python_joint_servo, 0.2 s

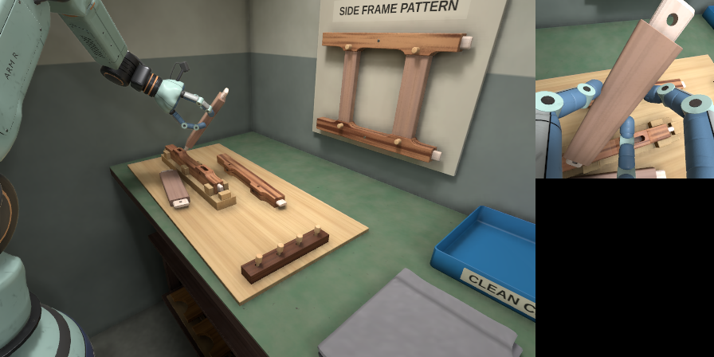R joints -46 30 91 -74 64 -130, 534 284 236, 71 -42 -57, -65 -70 -29, 45, tips 0 -35 148, 23 17 146, -23 17 145. Torso joints 222. Base. Camera 24 -461 467, 64 62 -45, 69 -72 -1
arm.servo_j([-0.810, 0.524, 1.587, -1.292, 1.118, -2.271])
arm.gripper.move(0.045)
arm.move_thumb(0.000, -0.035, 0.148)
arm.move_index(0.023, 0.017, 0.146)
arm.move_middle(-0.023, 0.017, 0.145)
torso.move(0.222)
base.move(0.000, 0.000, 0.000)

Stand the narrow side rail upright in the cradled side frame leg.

arm.servo_j([-0.896, 0.582, 1.601, -1.528, 1.202, -2.221])
arm.gripper.move(0.030)
arm.move_thumb(0.000, -0.002, 0.134)
arm.move_index(0.008, -0.008, 0.135)
arm.move_middle(-0.009, -0.007, 0.135)
